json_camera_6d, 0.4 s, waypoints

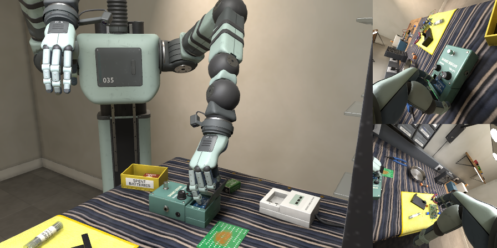R -220 -75 590, 0 97 26, 17 26 -95, 81, tips 13 -10 103, 18 89 104, 3 90 105, -11 90 102. L 44 138 638, 19 95 25, 57 -31 76, 33, tips 13 -7 104, 12 -70 105, 5 -36 62, -8 -34 55. Camera 348, 0 -96 -26
{"right": {"position": [-0.220, -0.075, 0.590], "rotation": [0.986, -0.044, 0.159, 0.165, 0.257, -0.952], "gripper": 0.081, "thumb": [0.013, -0.010, 0.103], "index": [0.018, 0.089, 0.104], "middle": [0.003, 0.090, 0.105], "ring": [-0.011, 0.090, 0.102]}, "left": {"position": [0.044, 0.138, 0.638], "rotation": [-0.798, 0.001, 0.602, 0.573, -0.308, 0.759], "gripper": 0.033, "thumb": [0.013, -0.007, 0.104], "index": [0.012, -0.070, 0.105], "middle": [0.005, -0.036, 0.062], "ring": [-0.008, -0.034, 0.055]}}

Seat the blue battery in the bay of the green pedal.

{"right": {"position": [-0.218, -0.074, 0.589], "rotation": [0.986, -0.045, 0.160, 0.166, 0.259, -0.952], "gripper": 0.081, "thumb": [0.013, -0.010, 0.103], "index": [0.018, 0.089, 0.104], "middle": [0.003, 0.090, 0.105], "ring": [-0.011, 0.090, 0.102]}, "left": {"position": [0.045, 0.113, 0.632], "rotation": [-0.839, 0.005, 0.544, 0.514, -0.323, 0.795], "gripper": 0.035, "thumb": [0.013, -0.007, 0.105], "index": [0.013, -0.073, 0.106], "middle": [0.005, -0.036, 0.063], "ring": [-0.008, -0.034, 0.055]}}
